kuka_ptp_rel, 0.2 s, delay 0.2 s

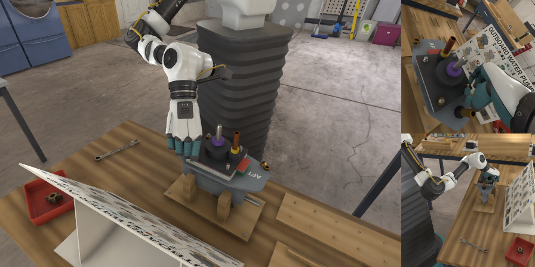R joints -9 49 110 24 -65 42, 418 -459 190, 0 0 -100, 92 -38 0, 2, tips 18 34 106, 18 60 107, 6 43 73, -10 41 66, -21 39 59. Torso joints 450. Base. Camera 781 -631 562, -70 38 -61, 47 88 1

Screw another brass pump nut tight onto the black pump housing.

PTP_REL {A1 8.03, A2 -10.93, A3 -4.59, A4 -15.30, A5 -13.97, A6 11.07}
GRIP(0.0)
SET_thumb({thumb_x 0.0, thumb_y 1.5, thumb_z -1.0})
SET_index({index_x -0.1, index_y -0.8, index_z -1.0})
SET_middle({middle_x 0.0, middle_y 0.1, middle_z -1.4})
SET_ring({ring_x 0.0, ring_y -0.1, ring_z -1.5})
SET_little({little_x -0.1, little_y 1.0, little_z -1.3})
